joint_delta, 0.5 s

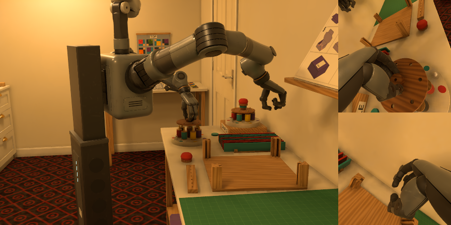R joints 116 94 -120 105 -102 53 -121, 569 -332 245, 0 0 -100, 94 -35 0, 5, tips 17 31 108, 25 61 109, 6 44 75, -13 41 66. L joints 75 85 -98 109 -47 40 108, 452 161 126, -2 0 -100, -12 99 0, 23, tips 17 -28 123, 25 -68 124, 6 -67 124, -14 -43 56. Torso joints 660. Base. Camera -429 -1401 560, 43 88 -22, 90 -45 -2

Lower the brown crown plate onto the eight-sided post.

R500500500500500500500501t500500500i500500500m500500500r500500499 L481482500483503496472485t504471489i499517495m500514494r500500500 B500500500
